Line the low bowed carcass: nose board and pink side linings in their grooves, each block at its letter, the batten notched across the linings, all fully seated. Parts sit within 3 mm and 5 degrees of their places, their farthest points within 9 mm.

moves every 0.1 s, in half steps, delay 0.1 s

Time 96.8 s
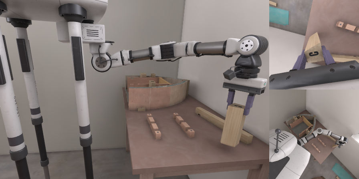C516 R597552370501600500442501582044e545501445

R500390500
R500390500
R500392500
R501396503
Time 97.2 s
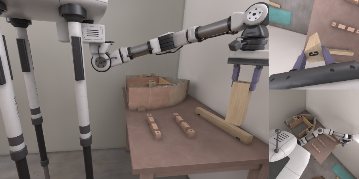C516 R597529370501600500442501582044e543491441

R494412515502498501500
R488432534500496500500
R480454565501490498500
R469472591500482500500
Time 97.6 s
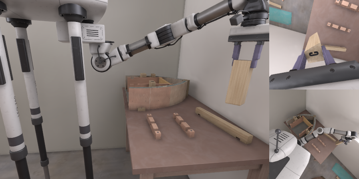C516 R595512375501600500440501580044e539482439

R463486601500476500500
R464494604500474500500
R464498604499472502500
R463500606499472502500
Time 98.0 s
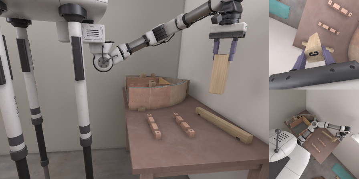C516 R588509396502600500427501569044e536478463

R461500605501472503500
R462500603502472501500
R464500604500472500500
R464500604500472500500
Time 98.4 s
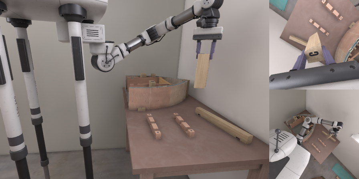C516 R580509418502600500415501553044e528476485

R464500604499472502500
R464500604499472502500
R464500604500472500500e428498574
R462500603500472500500e424498568
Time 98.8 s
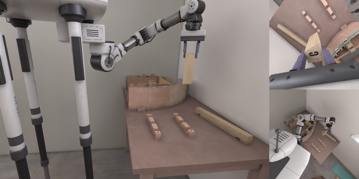C516 R572509440501600500406501534044e515476504

R463500601499472502500e425502562
R464500602499472502500
R464498602500472500500
R464498604500474500500
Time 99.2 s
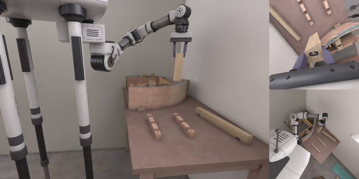C516 R564510462501600500401501514044e499477517

R464500602502474501500
R464504602502474501500
R464512598500476500500
R468522588500482500500
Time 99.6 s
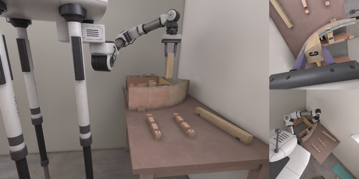C516 R557510484501600500400501495044e483479526

R480540559499490502500
R490552529
R496548509
R499532502
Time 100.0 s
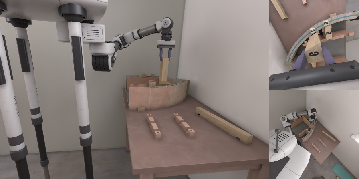C516 R553519495500600500401500488044e473485532

R500514500
hold
hold
hold
R501506498
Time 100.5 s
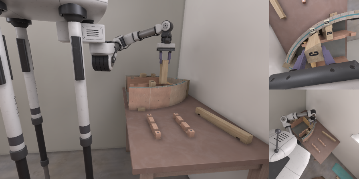C516 R553522495500600500401500489044e473488532

R501512498
R500516500
R500514500
R500514500
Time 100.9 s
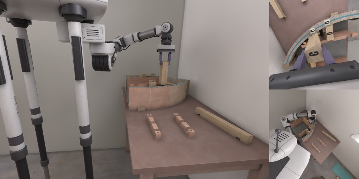C516 R553525495500600500401500488044e473489533

R500512500
R498512499
R498512499
R500512500
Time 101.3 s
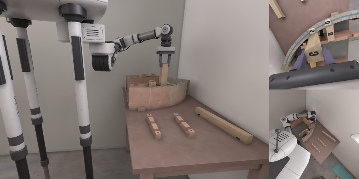C516 R553528495500600500401500489044e472490533

R500512500
R500510500
R500510500
hold
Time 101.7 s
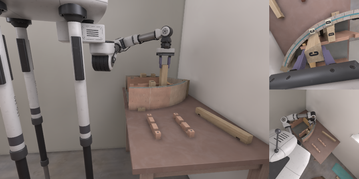C516 R553530495500600500401500489044e472491534

hold
R501500498
hold
hold
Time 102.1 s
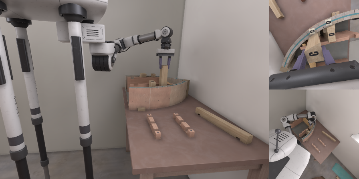C516 R553531495500600500401500489044e472492534

hold
R500516500
R500534500
R500550500
R500558500
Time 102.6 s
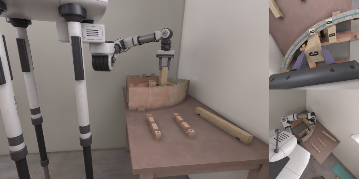C516 R553535495500600500401500489044e472493534

R500564500
R500564500
R501560498
R501552498
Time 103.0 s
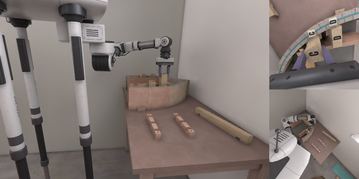C516 R553547495500600500401500489044e472499536

R501542498499498497500
R500532500
R501524498498500499500
R501516498
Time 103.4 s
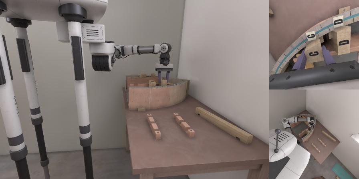C516 R553557495501600500401501488044e471504537

R501510498
R501508498
R503508499
hold
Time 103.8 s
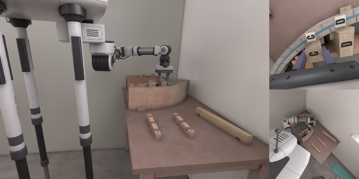C516 R553559495501600500401501488044e472505537

R503510499
hold
hold
R503506499
R503502499500500500517
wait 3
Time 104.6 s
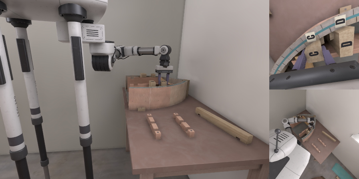C516 R553559495501600500401501489045e472505537

hold
hold
R499496502
R499482502
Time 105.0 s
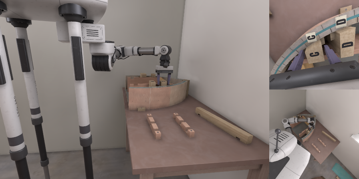C516 R553559495501600500401501488061e472505537

R500464500500500500495
R502438494
R512422486500498500500
R533430462500496500500
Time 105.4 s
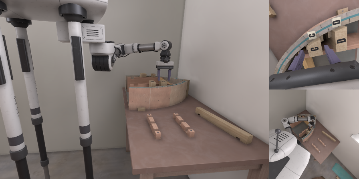C516 R553549495501600500401501488061e472501536

R554450436500496500500
R568474420500494500500
R572490413500494500500
R572498413500494500500
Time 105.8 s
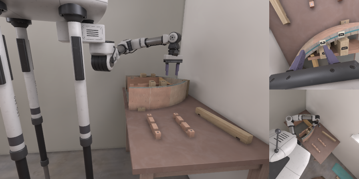C516 R565540481501600500401501484056e486494531

R572500413500494500500
R572500413500494500500
R572500413501494498500
R574500414501492498500
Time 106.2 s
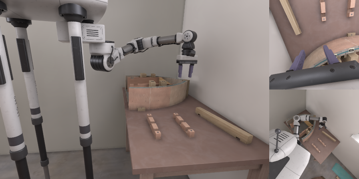C516 R581540462500600501402500480056e507491519

R574500414498492499500
R574502414498494499500
R572502413501494498500
R573504411501494498500
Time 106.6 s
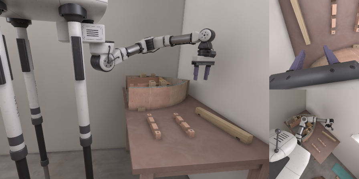C516 R597540443500600500403500475056e524491503

R574506414
R570520419500498500500
R562534428
R541540454
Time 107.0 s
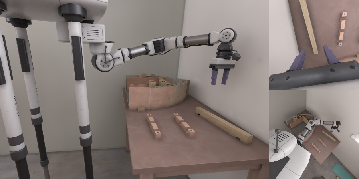C516 R611543425500600501404500472056e538494481

R519536480
R507520499
R502508501
hold
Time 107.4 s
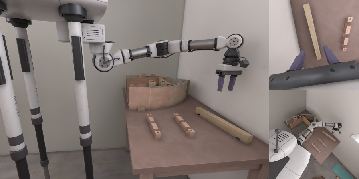C516 R616548421500600501404501472056e541498473

hold
hold
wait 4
R502516501
R502536501
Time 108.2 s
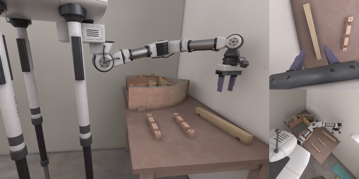C516 R615548421501600501404501472056e541498473

R499566502
R498590499
R498604499
R500608500498498499500
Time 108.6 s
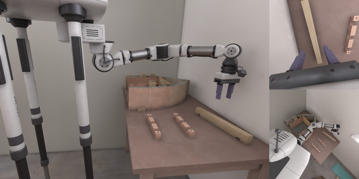C516 R616561421501600501404501472056e542504475

R500608500
R500604500
R500586500
R500564500
